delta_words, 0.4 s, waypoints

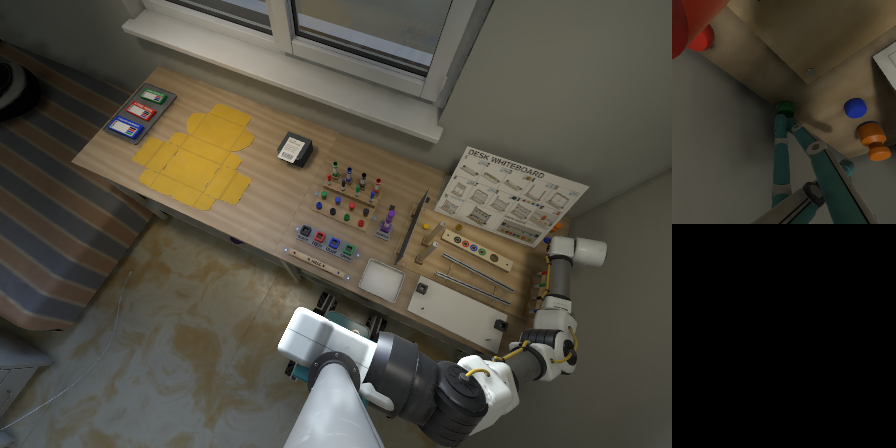R 887 1126 293, 44 88 17, 9 -23 97, 48, tips 0 79 173, -3 8 213, -1 -3 212. Base. Camera 1155, -1 93 36, 100 1 0

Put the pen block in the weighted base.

R left 14 down 4 away 8 ccw 1 close 14t500500500i500496500m503504500 B500500500
